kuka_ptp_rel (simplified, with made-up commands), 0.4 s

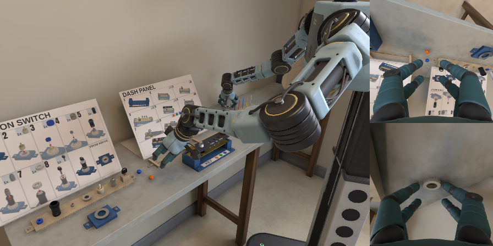R joints 21 37 -20 47 7 -63 4, 435 -605 845, 0 -57 -82, 100 0 0, 42, tips 18 -29 131, 19 29 131, -19 29 131, -19 -29 131. L joints 39 55 -67 98 40 -46 -53, 541 239 951, 52 -14 -84, 26 96 0, 31, tips 18 24 131, 19 -24 131, -19 -24 131, -19 24 131. Torso joints 877. Base. Camera 258 947 1454, 25 -86 -44, -96 -29 1

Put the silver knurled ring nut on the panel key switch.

R: PTP_REL {A1 0.13, A2 -0.05, A3 -0.02, A4 -0.22, A5 -0.02, A6 0.10, A7 -0.05}
R: GRIP(12.9)
R: SET_thumb({thumb_x 0.0, thumb_y 13.8, thumb_z 0.1})
R: SET_index({index_x 0.0, index_y -13.1, index_z 0.4})
R: SET_middle({middle_x 0.0, middle_y -13.8, middle_z 0.1})
R: SET_ring({ring_x 0.0, ring_y 13.8, ring_z 0.1})
L: GRIP(31.4)
